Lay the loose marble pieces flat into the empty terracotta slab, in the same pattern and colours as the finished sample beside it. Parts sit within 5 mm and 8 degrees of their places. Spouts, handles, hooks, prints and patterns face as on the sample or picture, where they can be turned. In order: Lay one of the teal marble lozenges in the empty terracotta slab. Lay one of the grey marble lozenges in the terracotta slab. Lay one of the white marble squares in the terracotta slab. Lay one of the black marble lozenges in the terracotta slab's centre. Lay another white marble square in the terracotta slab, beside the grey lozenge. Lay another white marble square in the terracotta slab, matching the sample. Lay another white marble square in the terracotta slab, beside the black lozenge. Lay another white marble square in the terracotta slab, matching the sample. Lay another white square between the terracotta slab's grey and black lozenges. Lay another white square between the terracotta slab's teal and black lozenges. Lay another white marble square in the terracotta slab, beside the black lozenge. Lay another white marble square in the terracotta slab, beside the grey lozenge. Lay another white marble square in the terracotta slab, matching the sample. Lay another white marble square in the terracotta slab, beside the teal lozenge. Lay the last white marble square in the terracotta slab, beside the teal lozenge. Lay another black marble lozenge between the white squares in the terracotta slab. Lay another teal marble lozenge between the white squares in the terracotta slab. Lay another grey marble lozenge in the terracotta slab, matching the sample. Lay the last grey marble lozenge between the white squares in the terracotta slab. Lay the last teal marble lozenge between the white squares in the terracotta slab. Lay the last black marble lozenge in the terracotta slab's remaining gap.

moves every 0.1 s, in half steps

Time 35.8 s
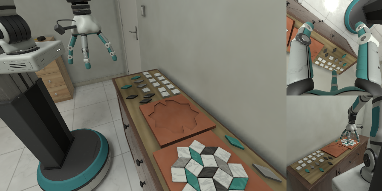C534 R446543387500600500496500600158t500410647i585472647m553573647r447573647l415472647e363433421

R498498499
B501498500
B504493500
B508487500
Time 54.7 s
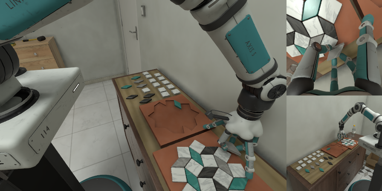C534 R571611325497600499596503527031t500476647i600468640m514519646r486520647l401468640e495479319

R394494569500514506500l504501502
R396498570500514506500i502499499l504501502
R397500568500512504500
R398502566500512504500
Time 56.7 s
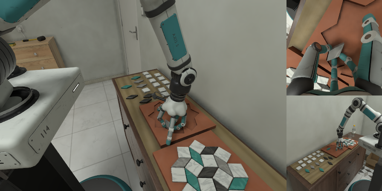C534 R522618360486599499599514508031t500476648i601467639m514519646r486519647l402468640e483468340

hold
Ri501500499m499498499l498500499
Rt500504499r502497499
R498500499t500501500i500499500m500499500r501499500l500500501
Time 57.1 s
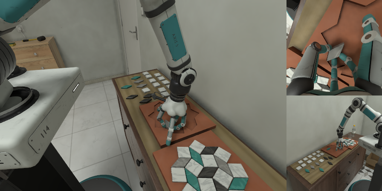C534 R522618360486599499599514508032t500476647i600468639m514519646r486520647l399467638e483468340

Rt500499500i500500501m500501500r499500500
Ri499500501l502500501
R499496497m501501500r499501500l501500500
R499486497t500499500i499500500m501501500
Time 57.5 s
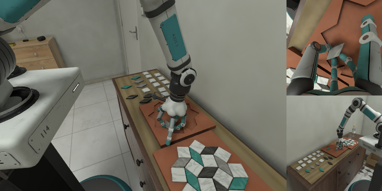C534 R522618360486599499599514508034t500475647i599468640m514520647r485520647l401467640e483468340

R499474497t500497500i505499497m502503500r498503500l495499497
R498468499501500498500t500494499i509497493m504505500r496505499l491497494
R498466499500500494500t500492499i509497493m506508500r495508499l490497493
R496466499502500488500t500491500i504499497m506508500r494508500l493498494
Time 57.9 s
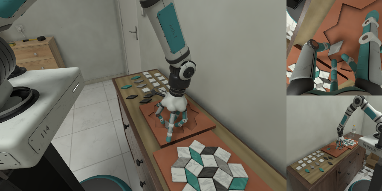C534 R522611360489599499599511509048t500467646i607465635m519526647r481526647l391465633e480463339

R496464499502500484500i504499497r496506500l495499496
R497464497501500485500i504499496l497499497
R498466499501500487500t500499500i504499496
R498478499l497499497
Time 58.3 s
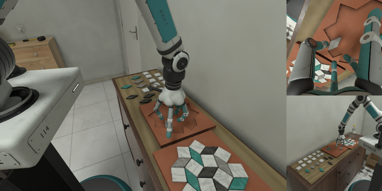C534 R522604360500600500600500509058t500463647i609465633m522530647r478530647l390464632e473455337

R497492497501500498500l497499497
hold
hold
Rl497499497
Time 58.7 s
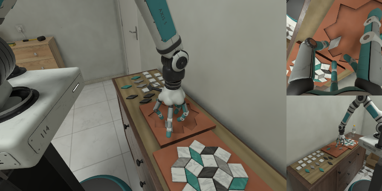C534 R522604360500600500600500509059t500463647i609465633m522530647r478530647l390464631e473455337

B499504500
B497510500
B495517500
B493523500
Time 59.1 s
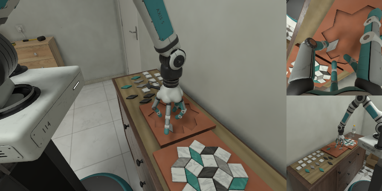C534 R520604365500600500600500509059t500463647i609465633m522530647r478530647l389464631e471455341

B491530500
B489535500
B488540500
B487544500
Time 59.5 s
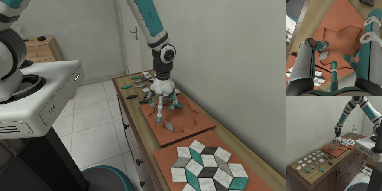C534 R515603381500600500600500509059t500463647i609465633m522530647r478530647l389464631e466455356

B486547500
B485549500
B485551500
B485552499
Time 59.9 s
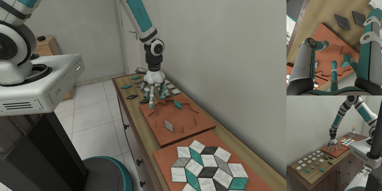C534 R507604403500600500600500509059t500463647i609465633m522530647r478530647l389464631e459455377

B485552499
B485550500
R499498497 B485548500
B486545500
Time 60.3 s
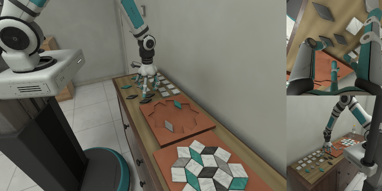C534 R500604422500600500600500508059t500463647i609465633m522530647r478530647l389464631e451455399

B487542500
B489537500
B491531500
B492525500
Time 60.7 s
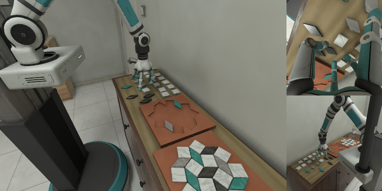C534 R494604440500600500600500508059t500463647i609465633m522530647r478530647l389464631e445455416

B494520500
B496513500
B498506500
hold
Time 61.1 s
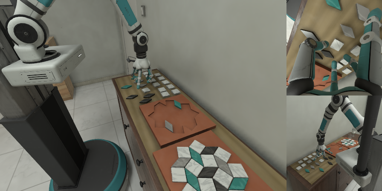C534 R492604445500600500600500508059t500463647i609465633m522530647r478530647l389464631e443455422

hold
hold
hold
hold
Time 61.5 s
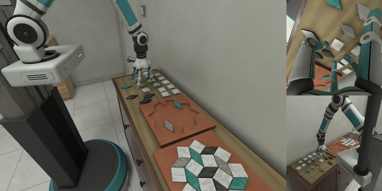C534 R493604445500600500600500508059t500463647i609465633m522530647r478530647l389464631e443455422

hold
hold
R509500493500498500500
R524502488500496500500
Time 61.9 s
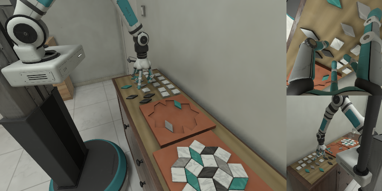C534 R494604444500600500600500509059t500463647i609465633m522530647r478530647l389464631e443455422

R539508483500494500500
R551514479500492500500
R564522473500490500500
R572526470501490498500
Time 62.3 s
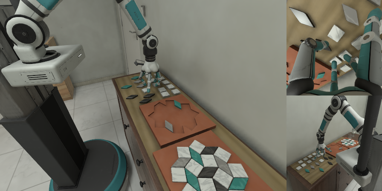C534 R505607440499600500599501515059t500463647i609465633m522530647r478530647l389464631e450461420

R574526468501490498500
R572524470501488498500
R564524473501490498500
R554524476500492500500
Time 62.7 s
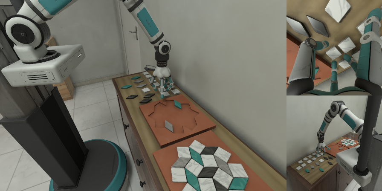C534 R522614433500600500597500524059t500463647i609465633m522530647r478530647l389464631e459472416

R539524483500494500500
R524522488499496497500
R511512494
hold
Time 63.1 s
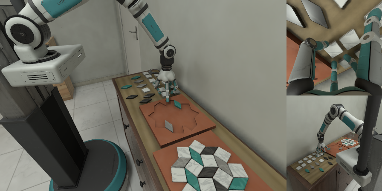C534 R527618431500600500597500526059t500463647i609465633m522530647r478530647l389464631e463478415

hold
hold
R499516497t500504500m498497500r502497500l498499498
R499532497502498501500t500505500m497496500r503496500
R499522497t500505500m497496500r503496500
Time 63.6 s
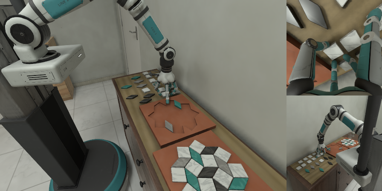C534 R528622431500600500596500527053t500466647i609465633m520528647r479528647l388463630e464481415

Rt500505500m497496500r503496500l499500499
R496502499t500500499m497496500r503496500
Rt500502499m499499499r501499499
Rt500506498i503499497m498497499r502497499l501500500
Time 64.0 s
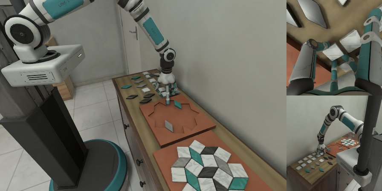C534 R528622431500600500596500527049t500466647i609465633m519526647r481526647l389464631e464481415

Rt500508497i499500501m498497498r502497498l503501503
Rt500507498i497501503l505502504
R496500499i496501503m498496499l504502504
R497494497i496501503l505501504
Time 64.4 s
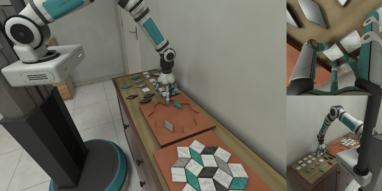C534 R528622431500600500596500527048t500469646i605466636m518526646r481526646l393466635e464481415

R497486497500502500500i497501502m498495499r502496499l506502505
R501472492501506498500i496501503l505501503
R506464483501510498500
R515462465501522498500i496501502
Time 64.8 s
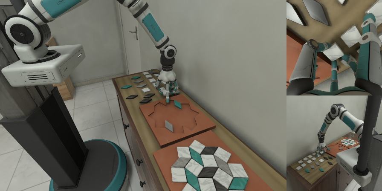C534 R529617428501600500598499521047t500468647i601467639m518526647r481526646l401468641e463478414

R526466448501534496500i498501501m499495498
R539472427500542496500
R546476413500550496500i496501502
R550482403500552496500
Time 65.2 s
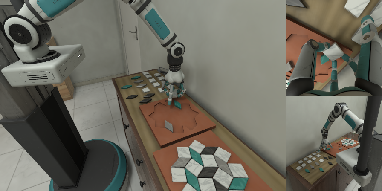C534 R538611412504600500599496486047t500468647i597468641m519526646r481526646l403468642e464476405

R554488398498552493500
R553496400498552493500i497501502r501496499
R549502405498552495500
R545506416496552494500
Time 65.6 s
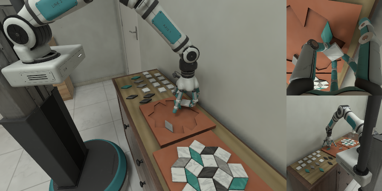C534 R550611390507600496585492448047t500468647i594469643m519526646r481526646l403468642e467482395

R535508430496548494500
R525510452497536497500
R514512469499526497500
R505506487499514497500
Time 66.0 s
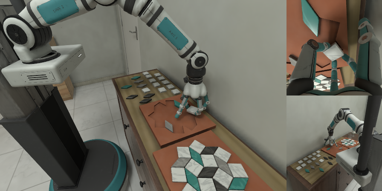C534 R555614380508599493569489428047t500468647i593470643m519526646r481526646l403468642e470489390

R500500496
hold
R498498499
hold
R498500499t500505498i501500499m499496499r500496499l495499496
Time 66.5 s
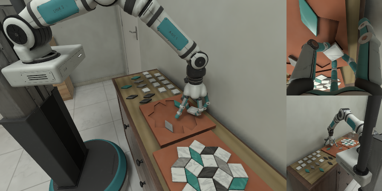C534 R555614380508599492568489428047t500468647i593470643m519526646r481526646l403468642e470489390

R496504499i502499498m499497499l494498496
R496510499i504499498r500497499l493498495
R496514499t500504498i504499498
R498512499i504499498m500497499l495499496
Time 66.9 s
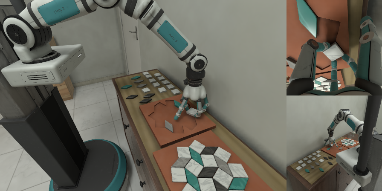C534 R555617380508599492568489428048t500468646i597468641m519526646r481526646l399467639e470490390

R498506499t500504499l496499497
Ri502499498
hold
Ri502499499r500498500l497499497
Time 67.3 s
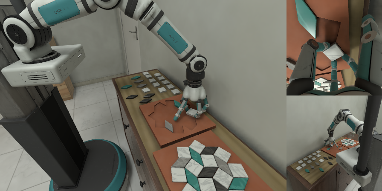C534 R555618380508599492568489428048t500468647i599468639m519526646r481526646l396467637e470491390

hold
R499498497t500503499m500498500l498499498
R499500497t500501500i499501500m500499500r500499500l498499499
R498500499t500499500i499500500m501500500r500500499l498499499
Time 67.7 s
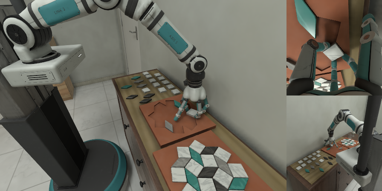C534 R555618380508599492568489428049t500467647i600468639m519526647r481526647l397467638e470491390

Ri499500500
R498496499t500499500m501501500r499501500
R498486499t500499500
R496474499t500497500m502503500r498503500
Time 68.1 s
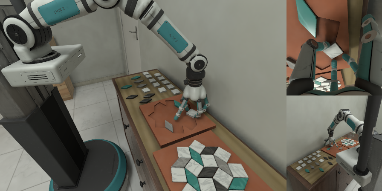C534 R555616380508599492568489428051t500466647i599467639m520527647r480527646l398467638e470491390

R490470503500502500500t500496500i505499496m502503500r498503500l495498496
R482474508499504502500t500498499i509497494l492498493
R468482518501506503500i509497494m501502500
R448494529504510501500i507498494l493498494
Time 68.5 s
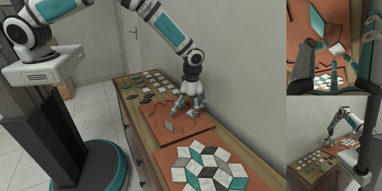C534 R550612383507599492566490425057t500463646i609464633m522530647r478529646l394466635e468484391

R430498542504514501500i504499496r500501500l493497494
R415498549503518503500i503499497
R405498554503518503500
R401498557505516504500
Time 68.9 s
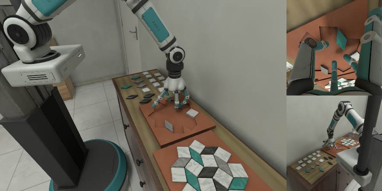C534 R531612395505600494556493417058t500463646i610464632m522530647r478530646l389464631e462473396

R401498557505516504500
R401498557505518504500i504499496
R402498555505518504500
R407500552505518504500
